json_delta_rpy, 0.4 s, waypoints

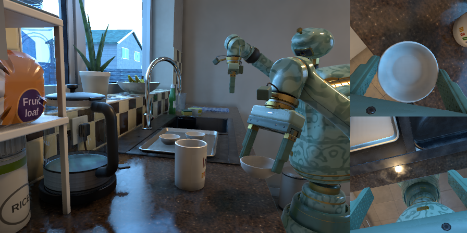R 447 3 218, 0 0 -100, 0 -100 0, 110. L 390 624 89, 28 24 -93, 64 -77 0, 83. Camera 475 1166 267, 20 -97 -16, -98 -21 3

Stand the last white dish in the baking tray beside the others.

{"right": {"position": {"x": -0.1, "y": -0.4, "z": 0.1}}, "left": {"position": {"x": 54.6, "y": -149.9, "z": 4.6}, "rotation": {"roll": 0.0, "pitch": -0.1, "yaw": -23.8}, "grip": 0.67}}
